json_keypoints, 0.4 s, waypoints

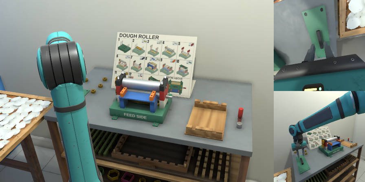R 655 156 72, 0 0 -100, 34 94 0, 30. Base. Camera -545 -185 737, 86 1 -50, -2 -100 -5
{"arm": {"points": [655.3, 156.2, 191.5, 646.4, 132.7, 71.6, 663.4, 179.5, 71.5]}, "base": [0.0, 0.0, 0.000]}

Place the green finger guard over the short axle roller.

{"arm": {"points": [656.9, 158.7, 138.7, 647.8, 134.8, 18.9, 664.9, 181.7, 18.6]}, "base": [0.1, 0.0, 0.000]}
